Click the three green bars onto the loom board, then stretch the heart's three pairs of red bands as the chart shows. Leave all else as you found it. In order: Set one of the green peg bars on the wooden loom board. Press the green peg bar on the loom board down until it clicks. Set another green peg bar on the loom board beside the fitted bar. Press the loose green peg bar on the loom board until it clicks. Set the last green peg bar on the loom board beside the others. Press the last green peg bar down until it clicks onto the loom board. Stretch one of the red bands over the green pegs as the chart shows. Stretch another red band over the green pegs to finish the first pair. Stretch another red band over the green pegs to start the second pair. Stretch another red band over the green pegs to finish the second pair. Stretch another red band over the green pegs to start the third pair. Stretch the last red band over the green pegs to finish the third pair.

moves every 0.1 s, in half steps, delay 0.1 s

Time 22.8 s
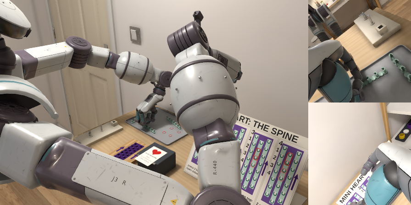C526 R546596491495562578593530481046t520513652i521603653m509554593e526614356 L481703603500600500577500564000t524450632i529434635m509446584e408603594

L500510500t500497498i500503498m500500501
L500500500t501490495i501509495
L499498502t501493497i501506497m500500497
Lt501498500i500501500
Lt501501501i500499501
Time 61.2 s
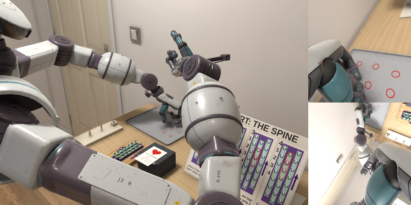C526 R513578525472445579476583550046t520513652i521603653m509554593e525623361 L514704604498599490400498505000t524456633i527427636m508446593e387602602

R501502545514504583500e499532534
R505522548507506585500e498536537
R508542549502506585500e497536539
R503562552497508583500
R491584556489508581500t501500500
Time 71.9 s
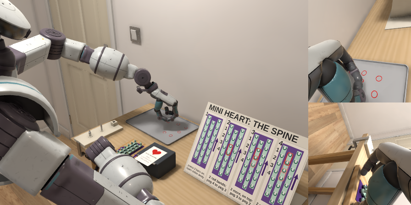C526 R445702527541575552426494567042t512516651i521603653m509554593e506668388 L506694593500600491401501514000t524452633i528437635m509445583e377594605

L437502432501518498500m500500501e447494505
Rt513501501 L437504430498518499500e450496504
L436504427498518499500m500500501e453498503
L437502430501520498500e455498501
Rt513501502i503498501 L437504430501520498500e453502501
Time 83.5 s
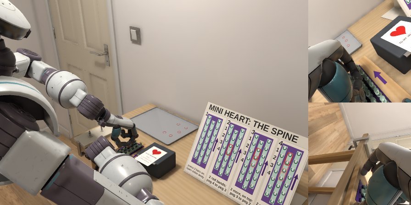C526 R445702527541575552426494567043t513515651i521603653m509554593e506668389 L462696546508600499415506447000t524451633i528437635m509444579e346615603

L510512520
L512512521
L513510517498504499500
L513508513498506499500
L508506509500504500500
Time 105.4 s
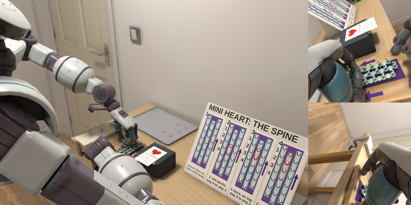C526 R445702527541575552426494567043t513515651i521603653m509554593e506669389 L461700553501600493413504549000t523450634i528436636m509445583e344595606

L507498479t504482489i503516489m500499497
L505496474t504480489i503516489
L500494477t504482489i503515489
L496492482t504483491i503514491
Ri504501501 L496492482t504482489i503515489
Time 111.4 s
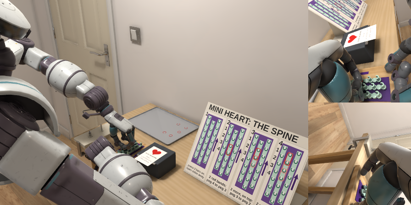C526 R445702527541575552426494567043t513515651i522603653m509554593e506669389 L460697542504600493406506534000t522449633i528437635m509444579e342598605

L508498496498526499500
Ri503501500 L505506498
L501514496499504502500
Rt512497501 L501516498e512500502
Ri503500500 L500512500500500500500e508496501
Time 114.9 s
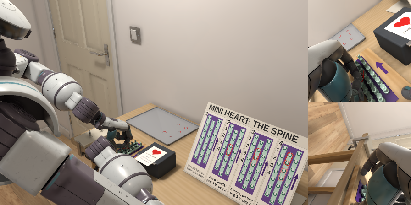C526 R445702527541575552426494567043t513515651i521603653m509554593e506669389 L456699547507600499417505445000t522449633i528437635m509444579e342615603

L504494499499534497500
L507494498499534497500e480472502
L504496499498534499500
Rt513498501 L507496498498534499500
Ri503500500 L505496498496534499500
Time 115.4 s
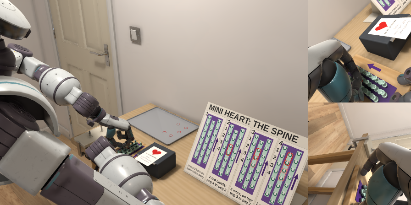C526 R445702527541575552426494567043t513515651i521603654m509554593e506668388 L457697545506600497404505474000t522449633i528437635m509444579e336609603

Rt513498502 L505496498498534499500
L507498498498532499500
L506500496498530499500
L507500498498530499500
Rt513498501 L506500496498530499500e515474505
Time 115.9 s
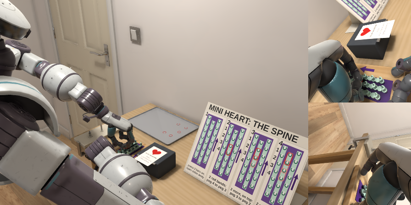C526 R445702527541575552426494567043t513515651i521603653m509554593e506669389 L458696544505600495400505505000t522449633i528437635m509444579e336604603

L506500496498530499500
L506502494498534499500
L506504494497536501500
L508504494497536501500
L508504494500534500500
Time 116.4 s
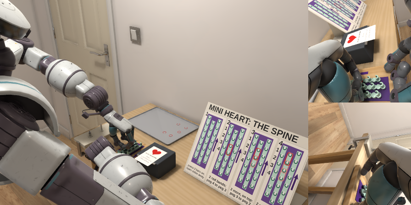C526 R445702527541575552426494567043t513515651i521603653m509554593e506669389 L459697542503600493407506535000t522449633i528437635m509444579e341598605

L504508495500520500500e533482503
L501512498e516492501
L501510498e506504500
hold
hold
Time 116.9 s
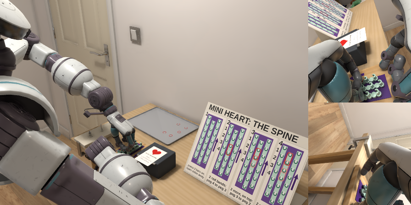C526 R445702527541575552426494567043t513515651i521603653m509554593e506669389 L460698540502600493413506549000t522449633i528437635m509444579e347594606

hold
L506500506500502500500
Ri503499501 L509500510
L509500511
L507502511499500502500
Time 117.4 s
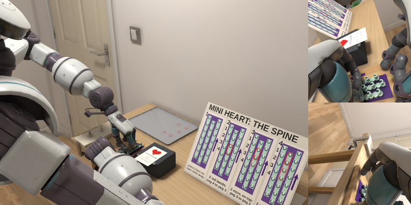C526 R445702527541575552426494567043t513515651i521603653m509554593e506669389 L461698541502600493414506550000t522449633i528437635m509444579e348594606

L506502508
hold
hold
Ri503499500
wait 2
L502502501
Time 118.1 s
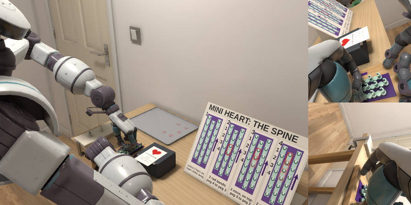C526 R445702527541575552426494567043t513515651i521603653m509554593e506669389 L461698542502600493414505550000t522449633i528437635m509444579e349593606

hold
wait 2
L506496500
L514492503
Ri503499501 L520496505
L523500506
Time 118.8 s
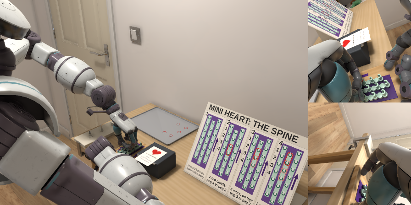C526 R445702527541575552426494567043t513515651i521603653m509554593e506669389 L463697542502600493414505550000t522449633i528437635m509444579e349593606

L526502509
L527502514
L524502517e521494501
L521502518
Rt514499502 L514502513
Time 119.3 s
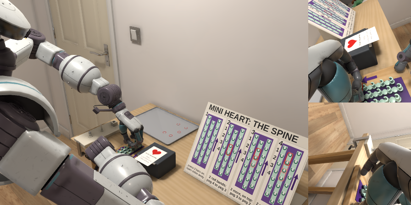C526 R445702527541575552426494567043t513515651i521603653m509554593e506669389 L469697545501600493414505550000t522449633i528437635m509444579e355593606

hold
hold
hold
L506504513
L509508522501498498500
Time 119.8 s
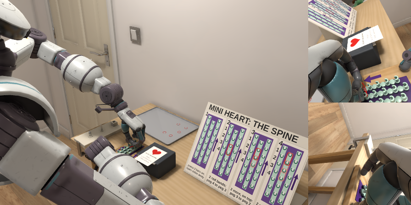C526 R445702527541575552426494567043t513516652i521603653m509554593e506669389 L470697546502600493414505550000t522449633i528437635m509444579e356592606

L508510526
L504510525
Rt513498501 L502508524
L500508519
L501504511
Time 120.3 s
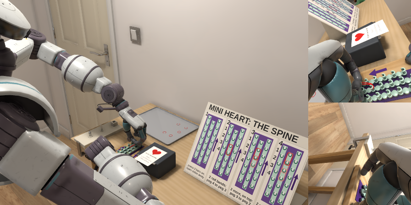C526 R445702527541575552426494567043t513516652i521603653m509554593e506669389 L471699552502600493413506550000t522449633i528437635m509444579e355594606

Rt513498501
L503502503
hold
L503504503500498500500
L502504505499486502500e502488501
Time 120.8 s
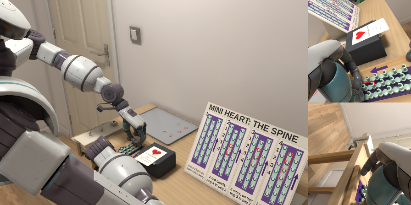C526 R445702527541575552426494567043t513515651i521603653m509554593e506669389 L471699553503600493413506549000t522449633i528437635m509444579e354594606

L501502504499472502500
Rt513498501 L501502503499466502500
L501502503500466500500
L501502503500466500500
L501502504500464500500
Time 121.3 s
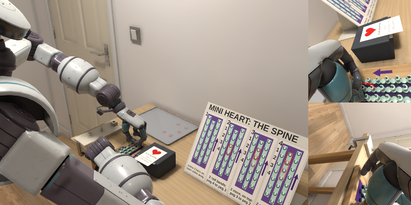C526 R445702527541575552426494567043t513515651i521603653m509554593e506669389 L471699553503600494403505525000t522449633i528437635m509444579e351595606

Ri504499500 L502504505500462500500
L502504505500462500500
L502502505500462500500
L501502504503462499500
L501504504503462499500
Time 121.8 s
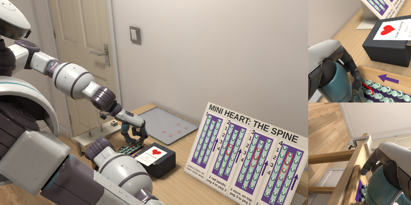C526 R445702527541575552426494567043t513515651i521604653m509554593e506669389 L472699554506600495401505489000t522449633i528437635m509444579e346605605

Ri503498501 L501504503500462500500e513520498
L502504501500466500500
L502504501502470501500
L501504503501470503500
L503502503501470503500
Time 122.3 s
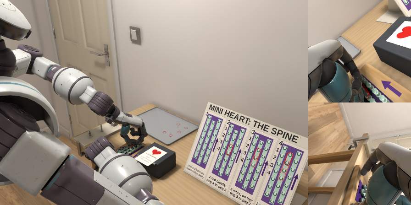C526 R445702527541575552426494567043t513515651i521603653m509554593e506669389 L471699554508600497410506457000t522449633i528437635m509444579e348611604

L502504501501470503500
Rt514498502 L504504501501470503500
L504504501501474503500
L503504503500476500500e528510497
L503504503500478500500
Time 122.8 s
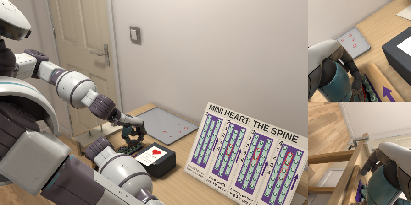C526 R445702527541575552426494567043t513515651i521603653m509554593e506669389 L472699554508600499425506434000t522449633i528437635m509444579e355616603

L503504503501480503500
L504504501501488503500
hold
hold
Rt513498501 L501504503499500502500
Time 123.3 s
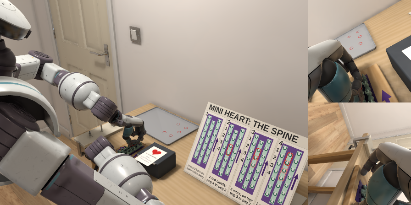C526 R445702527541575552426494567043t513515652i521603653m509554593e506669389 L472699554508600501433506426000t522449633i528437635m509444579e359618603

hold
L503502503
L503502503500512500500
L501502503500524500500
L501502503500530500500
L501502503498530499500
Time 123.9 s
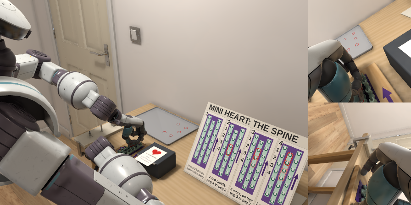C526 R445702527541575552426494567043t513515651i521603653m509554593e506669389 L472699554508600500425506434000t522449633i528437635m509444579e357617603

Rt513498501 L501502503498530499500e472476503
L501502503498530499500
Ri503498501 L501502503498530499500
L499502502498530499500
L501500503498530499500
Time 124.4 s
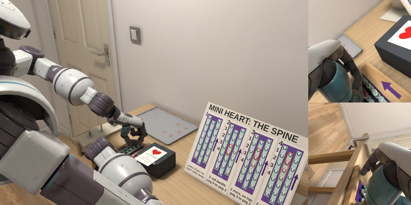C526 R445702527541575552426494567043t513515651i521603653m509554593e506668389 L471699554507600498410506458000t522449633i528437635m509444579e350612604

L502502501498530499500
L502502501498530499500
L501502503498530499500e490476503
L501502503498530499500
L502502501497530501500
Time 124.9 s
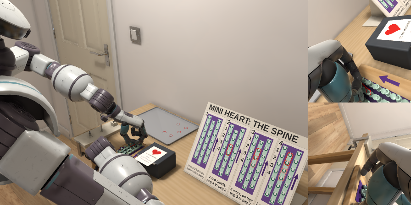C526 R445702527541575552426494567043t513515651i521603653m509554593e506668389 L471699554506600496401506484000t522449633i528437635m509444579e346607604

Rt514498501 L502502501497530501500
L502502501498532499500
Ri504499500 L502502501498532499500
L502502501498530499500e515466505
Ri503499500 L503502499498530499500
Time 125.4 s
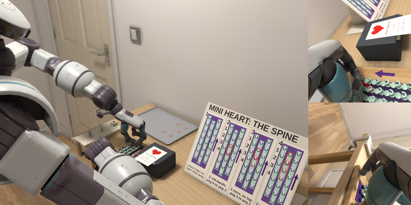C526 R445702527541575552426494567043t513515651i521603653m509554593e506668389 L471699553505600495401505513000t522449633i528437635m509444579e346602605

L504502501499530502500
Rt513499502 L502502501499530502500
Rt514499502 L502502501498530499500e525474502
L502502501498530499500e516490501
L504502501499528502500
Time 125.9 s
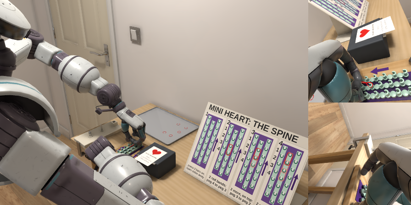C526 R445702527541575552426494567043t513516651i521604653m509554593e506669389 L470699553503600494409505540000t522449633i528437635m509444579e352593606

L504500501497518501500
Rt514499501 L504500501
hold
Lt503496499i500501499m500500503
Lm500501506
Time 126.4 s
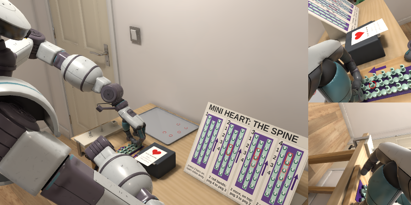C526 R445702527541575552426494567043t513515651i521603653m509554593e506669389 L470699552502600493413505550000t522449633i528437635m509444579e354593606

Ri504498501 Lt503494498i500503498m500501507
Lt504490495i502508495m500500499
Rt514498501 Lt503493496i502505496
Ri503498501 Lt502497497i500502498
Lt501500499i499500500m500500497
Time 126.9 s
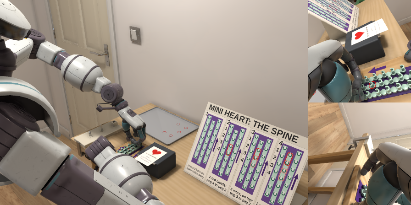C526 R445702527541575552426494567043t513515651i522603653m509554593e506669389 L470699552502600493413505550000t523449633i529435635m509445581e354593606

Lm500499500
Re484512490 Lt502499499i501500500m500500502
Rt514499501e468530483 Lm500501504
Re457542479
Re450546479 Lm500500502
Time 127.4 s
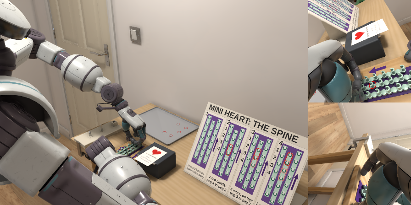C526 R445702527541575552426494567043t513515651i521603653m509554593e503671387 L470699552502600493413505550000t523450633i529434635m509445583e354593606

Re448544478 Lm500500502
Re446544479
Re443544480
R506530500e441544482
R506530500495502502500e438542483
